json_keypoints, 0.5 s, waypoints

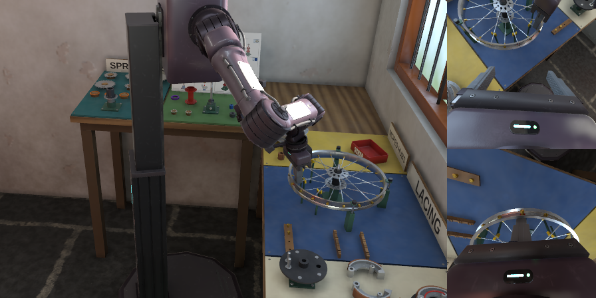R 349 -242 101, 17 2 -98, -8 100 0, 0. L 283 -48 176, 34 -56 -76, -86 -52 0, 110. Base. Camera -196 -1453 952, 21 84 -50, 98 -22 4
{"right": {"points": [328.2, -244.2, 219.3, 350.0, -252.2, 101.2, 348.4, -232.3, 101.2]}, "left": {"points": [241.8, 19.2, 266.8, 227.0, -81.4, 175.8, 338.3, -14.2, 176.3]}, "base": [0.0, 0.0, 0.000]}

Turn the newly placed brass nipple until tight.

{"right": {"points": [328.2, -234.5, 221.2, 348.8, -244.4, 103.0, 348.9, -223.9, 103.0]}, "left": {"points": [242.4, 17.9, 266.7, 227.6, -82.7, 175.7, 338.9, -15.5, 176.2]}, "base": [0.1, 0.0, 0.000]}
